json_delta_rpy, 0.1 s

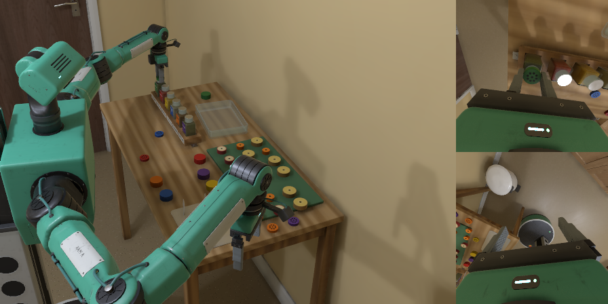R 501 -400 286, 0 0 -100, -56 -83 0, 110. L 423 904 114, -1 1 -100, 20 -98 -2, 35. Base. Camera 263 -1279 1154, 18 81 -55, 98 -21 1

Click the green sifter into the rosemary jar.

{"left": {"position": {"x": 0.4, "y": 0.3, "z": -6.2}, "grip": 0.21}}
